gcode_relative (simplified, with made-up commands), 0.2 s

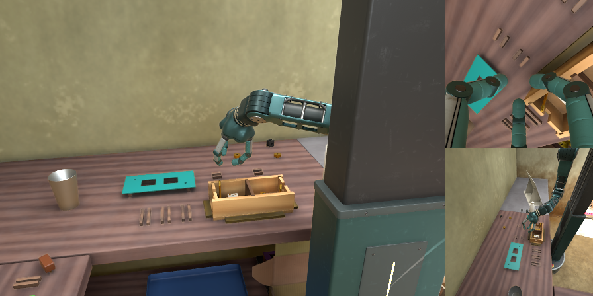R 281 241 116, 30 25 -92, -93 -14 -34, 35, tips 0 -26 153, 22 13 152, -22 13 153. Base. Camera -621 358 534, 91 -11 -39, -13 -99 -3

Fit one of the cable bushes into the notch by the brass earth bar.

G91 G1 X35.2 Y-31.2 Z0.3 A4.7 B-2.4 C-9.1 S34.9
